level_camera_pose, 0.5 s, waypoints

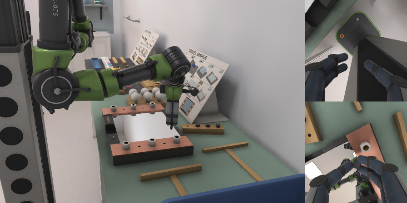R 79 395 816, 0 100 -1, -10 -1 -100, 8, tips 0 -14 144, 12 11 146, -12 10 146. L -320 354 815, 4 100 1, -54 3 -84, 33, tips 0 25 145, 12 -24 147, -12 -24 146. Base. Camera 505, 1 37 93, 100 -3 0
R520599454500600499490499400008t500500500i500500500m500500500 L420588454504600501446503416033t500500500i500500500m500500500 B500500500

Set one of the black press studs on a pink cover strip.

R514606444500600498492498400000t500509497i500492497m500493497 L420588454504600501446503416032i500499500
